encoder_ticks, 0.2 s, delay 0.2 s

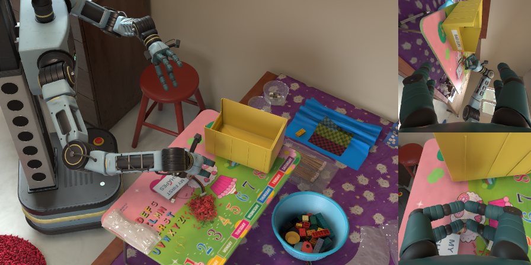R joints 14 66 13 74 96 -89 27, 489 -506 781, 44 49 -75, 74 -67 0, 0, tips 19 -7 108, 19 7 108, -19 9 110, -19 -9 109. L joints 45 8 -52 109 -134 53 2, 451 -188 878, 32 -89 -31, 10 -29 95, 112, tips 19 66 131, 19 -66 131, -19 -66 131, -19 66 131. Torso joints 482. Camera 274 -1676 2259, 12 66 -75, 98 -18 0
2202,2794,2191,2896,3141,1030,2360,0,19,-7,108,19,7,108,-19,9,110,-19,-9,109,2561,2138,1458,3290,529,2648,2069,112,19,66,131,19,-66,131,-19,-66,131,-19,66,131,482

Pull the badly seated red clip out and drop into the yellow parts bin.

2279,2825,2157,2810,3148,983,2314,0,19,-6,108,19,6,107,-19,6,107,-19,-6,107,2561,2138,1458,3291,529,2648,2068,112,19,66,131,19,-66,131,-19,-66,131,-19,66,131,482
